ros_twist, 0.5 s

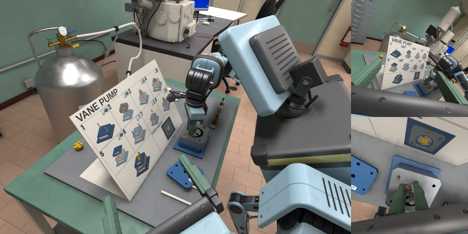R 433 5 89, -1 1 -100, 50 -87 -1, 17. L 389 417 331, 71 -68 -16, -62 -72 32, 110. Base. Camera 312 562 588, 25 -74 -62, -92 -38 9

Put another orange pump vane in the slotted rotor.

right_twist: {linear: {x: -0.015, y: -0.040, z: 0.074}, angular: {x: 0.00, y: 0.00, z: -0.11}}
right_gripper: {position: 0.017}
left_twist: {linear: {x: 0.000, y: 0.000, z: 0.000}, angular: {x: 0.00, y: 0.00, z: 0.00}}
left_gripper: {position: 0.110}
cmd_vel: {linear: {x: 0.000, y: 0.000}, angular: {z: 0.000}}
